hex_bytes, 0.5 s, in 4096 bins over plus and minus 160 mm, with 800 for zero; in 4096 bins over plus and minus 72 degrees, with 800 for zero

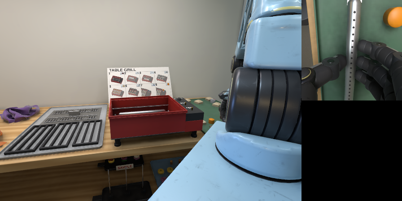R 416 335 739, 0 100 0, -24 0 97, 14, tips 0 -20 175, 30 17 178, 0 17 178, -30 17 178. Base. Camera 372, 0 30 95, 100 0 0

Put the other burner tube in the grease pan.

9AE80C3E17C38174EFFFA800800800800800800800800800800800800800800800
